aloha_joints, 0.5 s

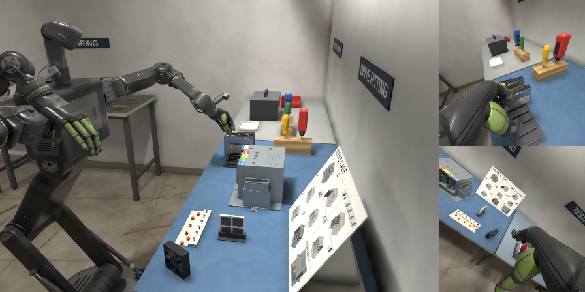R joints 58 102 -15 128 103 -88 34, 310 -367 380, 0 0 -100, 100 0 0, 96, tips 15 -12 123, 21 106 124, 4 106 125, -13 107 122, -28 104 102. L joints 108 59 -123 100 -130 80 -35, 552 429 165, 45 -1 -89, -6 -100 -2, 34, tips 15 -22 124, 21 -71 125, 4 -71 125, -13 -71 122, -28 -73 110. Torso joints 421. Base. Camera 828 -1040 676, -21 91 -37, 98 21 -3
[1.877, 1.028, -2.142, 1.753, -2.271, 1.398, -0.603, 0.35, 0.015, -0.022, 0.124, 0.021, -0.071, 0.125, 0.004, -0.071, 0.125, -0.013, -0.071, 0.122, -0.028, -0.073, 0.110, 1.011, 1.777, -0.264, 2.237, 1.790, -1.536, 0.599, 1.00, 0.015, -0.012, 0.123, 0.021, 0.106, 0.124, 0.004, 0.106, 0.125, -0.013, 0.107, 0.122, -0.028, 0.104, 0.102, 0.421, 0.000, 0.000, 0.000]

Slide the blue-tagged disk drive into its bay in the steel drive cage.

[1.856, 1.198, -2.159, 1.658, -2.346, 1.219, -0.777, 0.35, 0.015, -0.022, 0.125, 0.022, -0.071, 0.125, 0.004, -0.071, 0.125, -0.013, -0.071, 0.122, -0.028, -0.073, 0.110, 1.011, 1.777, -0.264, 2.237, 1.790, -1.536, 0.599, 1.00, 0.015, -0.012, 0.123, 0.021, 0.106, 0.124, 0.004, 0.106, 0.125, -0.013, 0.107, 0.122, -0.028, 0.104, 0.102, 0.421, 0.000, 0.000, 0.000]
